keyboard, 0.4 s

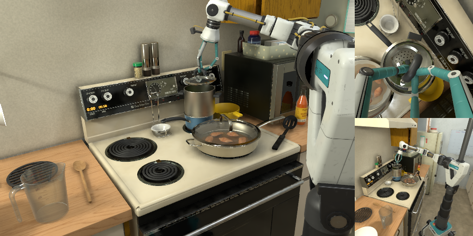R 102 308 1385, -23 96 18, 59 -2 81, 7, tips 0 -15 198, 4 6 196, -4 5 196. Base. Camera 601, -2 37 93, 100 4 0

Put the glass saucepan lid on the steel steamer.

> a2 f1 z17
